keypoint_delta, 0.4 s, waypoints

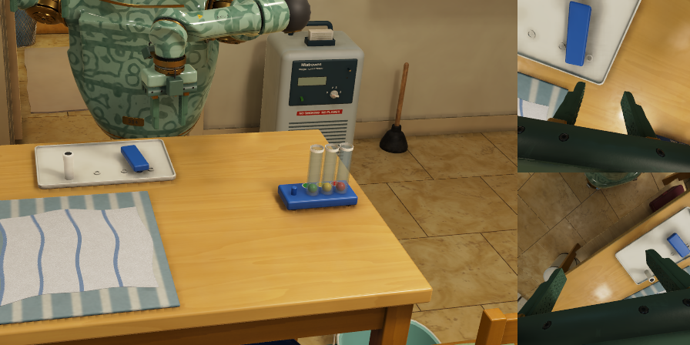R -457 634 1904, 0 100 0, 99 0 -14, 110. L -142 809 1720, 1 100 -1, 91 0 41, 50. Base. Camera 938, 3 47 88, 100 -7 0

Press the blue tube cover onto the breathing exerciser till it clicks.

R500500500 L427525519499500499500499498
